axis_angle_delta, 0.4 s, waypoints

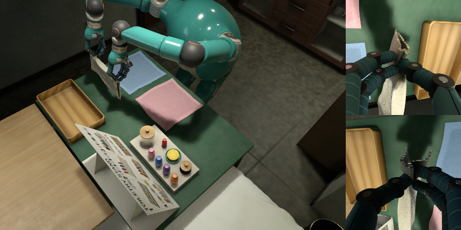R 530 -214 196, 25 0 -97, -97 2 -25, 0, tips 0 4 142, 12 20 146, -12 19 146. L 542 -19 196, 26 -1 -97, 97 -2 26, 0, tips 0 1 143, 12 -18 144, -12 -14 146. Base. Camera 942 719 1057, -43 -40 -81, -73 68 5

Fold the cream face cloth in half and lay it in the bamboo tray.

right position: 7.8 -0.9 -0.1; rotation: -0.03 -1.00 0.01 7.7; thumb: 0.0 1.3 -0.8; index: 0.0 -1.2 -0.4; middle: 0.0 -1.4 -0.5
left position: 7.7 -0.6 -0.2; rotation: 0.01 -1.00 -0.01 8.1; gripper: 0.1; thumb: 0.0 -1.6 -1.0; index: 0.0 0.9 -0.3; middle: 0.0 1.7 -0.7
base: 0.0 0.1 0.0
